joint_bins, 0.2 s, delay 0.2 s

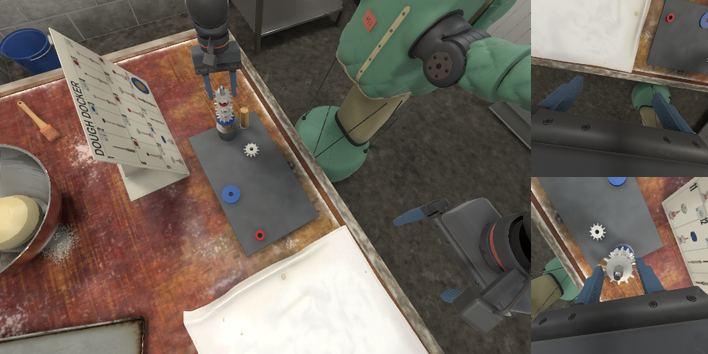R joints 118 25 -108 102 -64 65 -9, 737 70 214, 5 25 -97, 98 -20 -1, 52. L joints -2 116 17 102 119 -97 18, 604 605 380, 0 0 -100, 0 -100 0, 110. Torso joints 515. Camera 858 502 737, -22 -29 -93, -90 43 8

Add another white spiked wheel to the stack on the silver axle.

128 128 128 129 127 127 128 99 128 128 128 128 128 128 128 255 128
